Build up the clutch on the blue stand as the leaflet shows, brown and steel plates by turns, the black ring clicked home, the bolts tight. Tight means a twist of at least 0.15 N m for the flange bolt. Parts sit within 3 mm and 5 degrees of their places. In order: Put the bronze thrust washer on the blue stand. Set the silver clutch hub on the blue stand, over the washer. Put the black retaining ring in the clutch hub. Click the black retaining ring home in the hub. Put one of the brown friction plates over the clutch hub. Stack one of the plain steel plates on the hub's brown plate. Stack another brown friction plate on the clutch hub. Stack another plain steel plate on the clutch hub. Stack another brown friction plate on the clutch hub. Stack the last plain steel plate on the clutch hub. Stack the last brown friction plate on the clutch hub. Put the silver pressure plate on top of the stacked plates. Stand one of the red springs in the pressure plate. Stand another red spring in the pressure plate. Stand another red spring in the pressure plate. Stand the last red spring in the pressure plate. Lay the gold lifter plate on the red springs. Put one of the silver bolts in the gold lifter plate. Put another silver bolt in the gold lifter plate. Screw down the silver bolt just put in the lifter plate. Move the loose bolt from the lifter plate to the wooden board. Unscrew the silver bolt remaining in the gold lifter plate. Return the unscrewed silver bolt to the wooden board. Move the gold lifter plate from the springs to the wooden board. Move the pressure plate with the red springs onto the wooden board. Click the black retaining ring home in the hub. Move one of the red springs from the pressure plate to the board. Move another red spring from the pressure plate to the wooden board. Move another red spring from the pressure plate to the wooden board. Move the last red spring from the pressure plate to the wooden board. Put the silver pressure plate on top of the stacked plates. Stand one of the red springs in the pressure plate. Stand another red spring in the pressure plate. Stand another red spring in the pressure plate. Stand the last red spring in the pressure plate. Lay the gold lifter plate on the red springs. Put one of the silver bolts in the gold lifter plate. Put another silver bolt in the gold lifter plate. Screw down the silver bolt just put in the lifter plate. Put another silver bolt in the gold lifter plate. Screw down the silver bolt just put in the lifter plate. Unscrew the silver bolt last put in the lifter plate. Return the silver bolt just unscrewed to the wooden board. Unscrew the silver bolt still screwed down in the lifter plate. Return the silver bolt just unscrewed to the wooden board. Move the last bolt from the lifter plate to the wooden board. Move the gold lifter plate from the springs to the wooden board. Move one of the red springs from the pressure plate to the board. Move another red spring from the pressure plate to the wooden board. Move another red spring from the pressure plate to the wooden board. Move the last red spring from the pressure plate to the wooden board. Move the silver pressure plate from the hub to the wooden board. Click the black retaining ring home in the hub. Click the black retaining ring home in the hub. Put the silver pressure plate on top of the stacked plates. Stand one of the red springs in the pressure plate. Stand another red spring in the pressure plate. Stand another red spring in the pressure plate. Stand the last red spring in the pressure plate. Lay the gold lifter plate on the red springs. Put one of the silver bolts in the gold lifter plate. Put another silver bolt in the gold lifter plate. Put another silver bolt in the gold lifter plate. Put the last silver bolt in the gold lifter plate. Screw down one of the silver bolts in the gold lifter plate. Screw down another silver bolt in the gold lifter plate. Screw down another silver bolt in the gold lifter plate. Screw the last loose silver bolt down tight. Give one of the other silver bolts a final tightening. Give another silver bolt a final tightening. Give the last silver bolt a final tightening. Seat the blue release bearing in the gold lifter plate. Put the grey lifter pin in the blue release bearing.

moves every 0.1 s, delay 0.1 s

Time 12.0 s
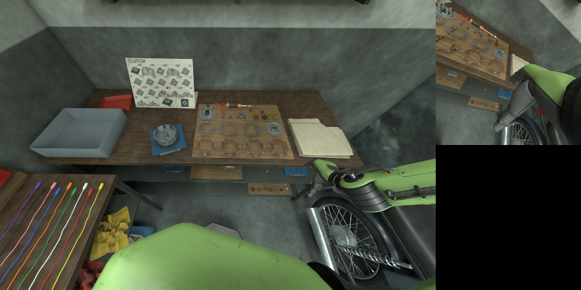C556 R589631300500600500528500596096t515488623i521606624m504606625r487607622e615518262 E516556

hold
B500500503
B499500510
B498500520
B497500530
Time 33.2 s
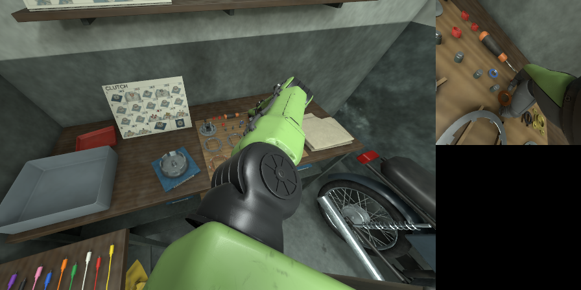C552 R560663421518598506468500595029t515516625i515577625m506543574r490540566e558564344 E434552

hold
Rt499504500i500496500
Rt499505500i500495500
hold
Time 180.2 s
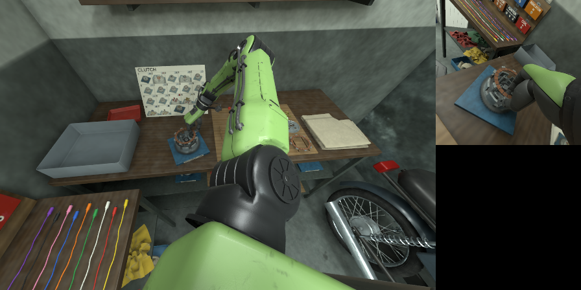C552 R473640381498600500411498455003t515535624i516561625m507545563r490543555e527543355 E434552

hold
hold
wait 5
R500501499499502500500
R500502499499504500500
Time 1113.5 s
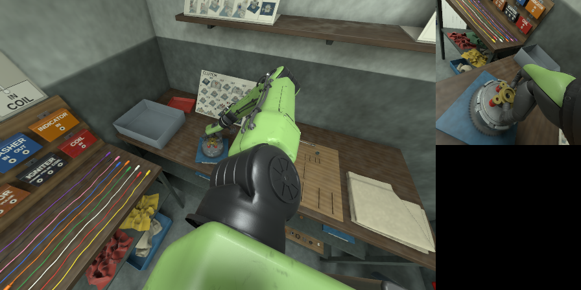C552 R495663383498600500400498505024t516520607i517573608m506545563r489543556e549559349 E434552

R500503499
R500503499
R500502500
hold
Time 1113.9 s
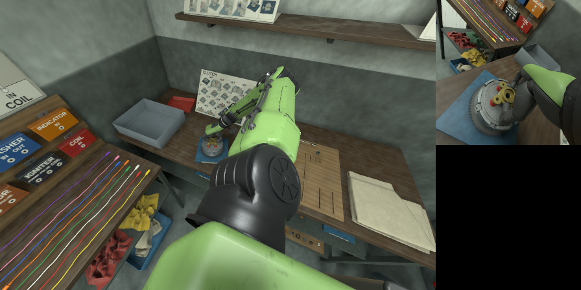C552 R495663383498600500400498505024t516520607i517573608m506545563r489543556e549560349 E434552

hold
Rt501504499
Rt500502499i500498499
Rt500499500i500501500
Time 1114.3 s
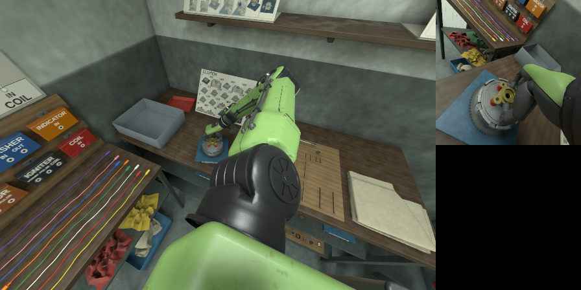C552 R496663383498600500400498505024t517520607i517573608m506545563r489543556e549559349 E434552

Rt500498500i500502500
Rt499497500i500503500
Rt499497500i499504500m500499503r500499503
Rm500498507r501498506
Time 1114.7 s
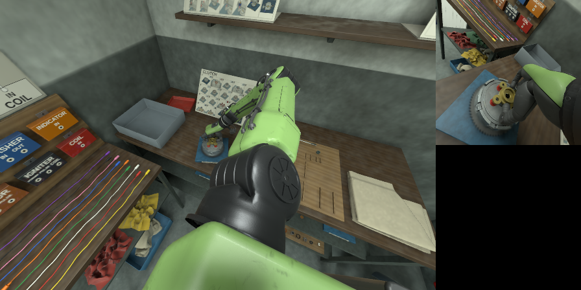C552 R496663383498600500400498505027t516518607i517575608m506545563r489543556e549559349 E434552

Rt500499500m500498507r501497507
Rm500499507r500499506
Rm500500505r500500504
Rr500500503
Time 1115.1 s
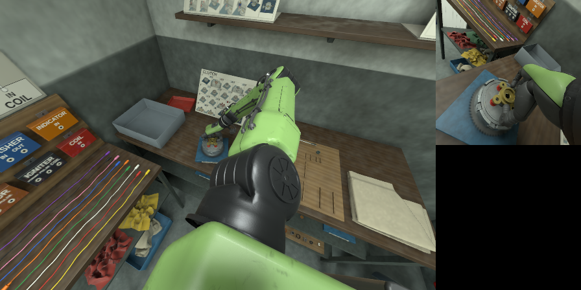C552 R496663383498600500400498505029t516516607i516577608m506543572r490540564e549559349 E434552

hold
hold
hold
R500495499e499495500
R500489499e499489500
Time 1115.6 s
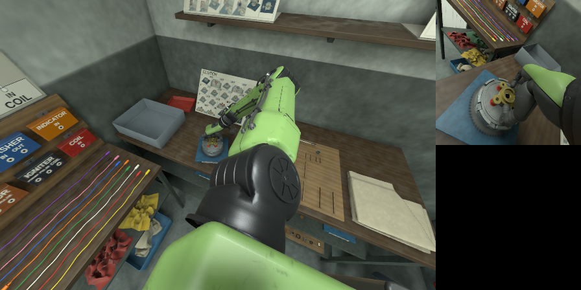C552 R496663383498600500400498505029t516516607i516577608m506543574r490540566e549560349 E434552

R500487499e499487500
R500492499e499492500
hold
hold
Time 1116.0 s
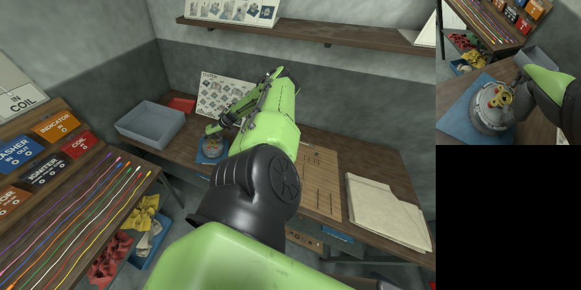C552 R496663383498600500400498505029t516516607i516577608m506543574r490540566e549559349 E434552

R503497509498504499500t500501500i500498500
R508493517497508499500t501510500i501490500
R517494523496512500500t500503500i500498499
R527497525496515501500t501504499i501496499m500500498r500501498
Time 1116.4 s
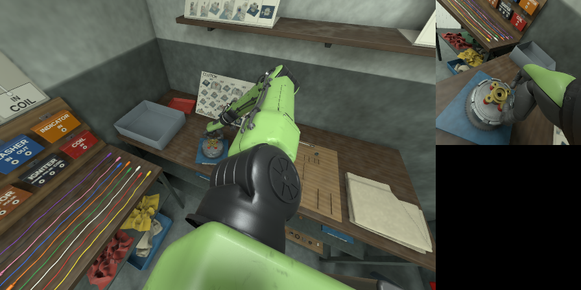C552 R498662387499600496401500513022t516521607i517572608m506543574r490540566e548559349 E434552

R538502524497517501500i501495500m500500501r500501500
R544506521497517501500i501496501m500500501r500500501
R548509516498517501500t500501500i500496500
R549511512499516500500t501504501i500498500
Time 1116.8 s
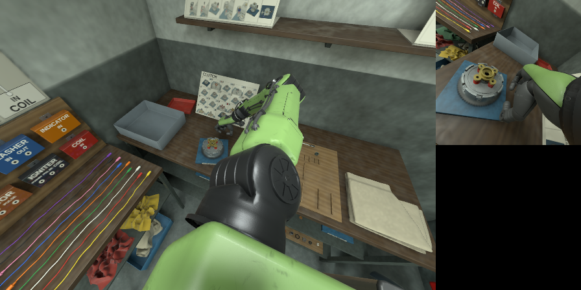C552 R515663397496600492407499537018t517523606i518568608m506543574r490540566e553563346 E434552

R550511509499516500500
R550510507499516501500t500504500
R551508505498516501500t499501499i500497499m500500499r500500499
R552507503498517501500t500501500i500499500m500501500
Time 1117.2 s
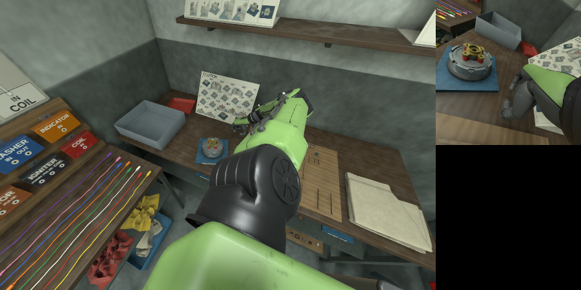C552 R536667401492599491419499559013t517527607i517566608m506543574r490540566e561571341 E434552

R552506501498517501500t500500499i500498499m500500499
R551505499498517501500t501501500i500501500m500500501
R551504496498517500500r500500501
R551505493498517500500
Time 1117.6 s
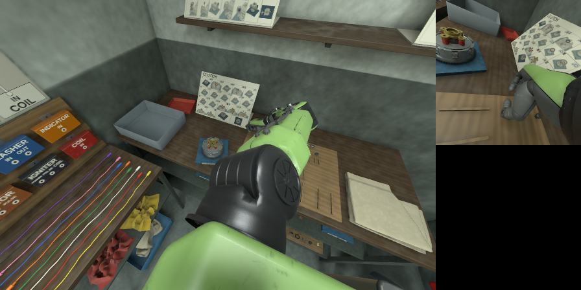C552 R559670401488599490437500577012t517528606i518565607m506543574r490540566e566578335 E434552

R549506490498517500500
R547508487498517500500
R541510486499516500500
R533513485500514500500
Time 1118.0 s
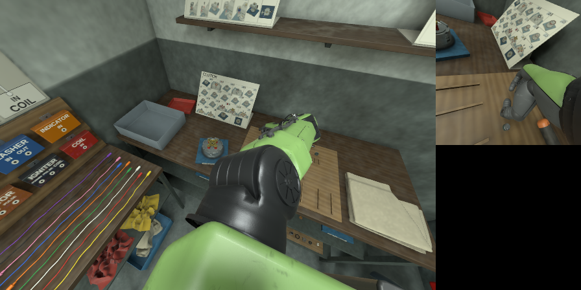C552 R580673396485598491459502591012t518528606i518566607m506543574r490540566e569585329 E434552

R524513488500511499500
R516511491500508499500
R509508494501505499500
R505506496
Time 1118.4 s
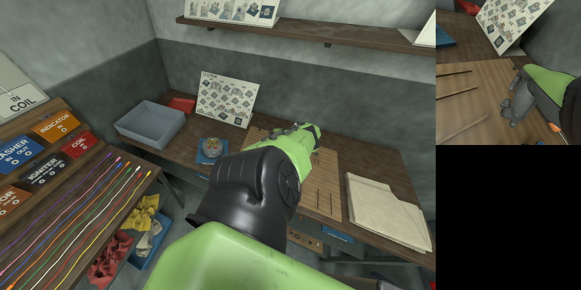C552 R589678391484599493473502596012t518528606i518566607m506543574r490540566e570590324 E434552

R502503498500501500500
hold
hold
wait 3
R500500500500500500500
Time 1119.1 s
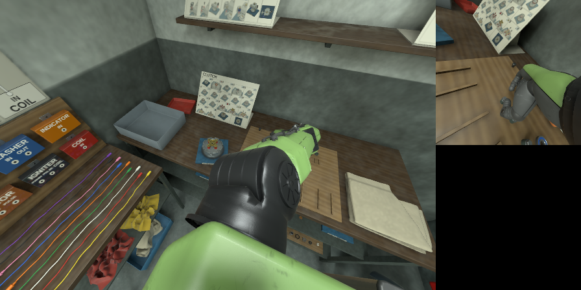C552 R590679391485599494474502597012t518528606i518566607m506543574r490540566e570592323 E434552

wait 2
R500505499501501499500
R499509499501503499500
R499510499501503499500
R499508500501502498500
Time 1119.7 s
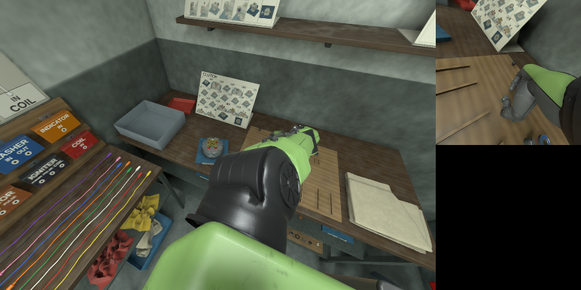C552 R590681390485599495477501597012t518528606i518566607m506543574r490540566e569593323 E434552

R500506500501502499500
R500504500501502499500
R501503500
hold
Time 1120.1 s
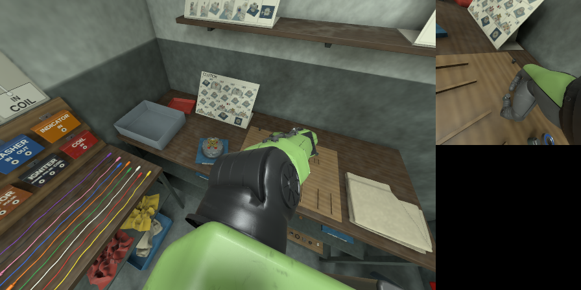C552 R590684391487599497480500598012t518528606i518566607m506543574r490540566e569594322 E434552

hold
Rt500504500i500496500
Rt500505500
Ri501495500
Ri501495500
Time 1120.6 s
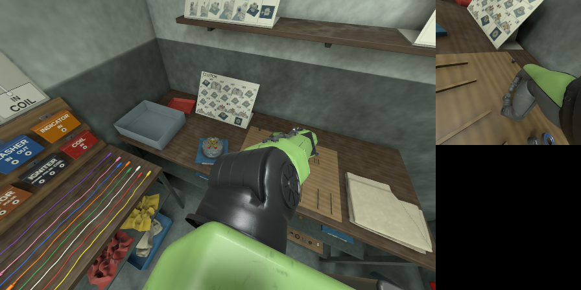C552 R590684391487599497480500598006t518532606i518563607m506543574r490540566e569595322 E434552

hold
Rt500501500i500495500
Rt500502500i500495500
Rt500503500i500495500
